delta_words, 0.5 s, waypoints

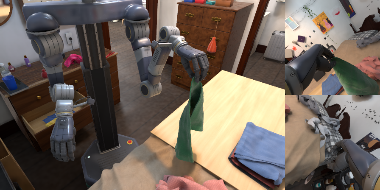R -273 580 435, 4 97 -25, 16 -25 -95, 39, tips 15 20 124, 22 74 126, 4 74 125, -13 75 122, -28 77 109. L 198 344 586, 25 83 -50, -39 56 73, 0, tips 16 -44 122, 21 -58 126, 4 -57 124, -12 -53 122, -27 -54 109. Base. Camera 1231, 0 58 81, 100 0 0

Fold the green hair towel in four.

R right 0 L left 24 up 63 near 41 tipnear 11 cw 5 tipright 6t500492497i499510497m500501499r500500500l500500500 B500500500
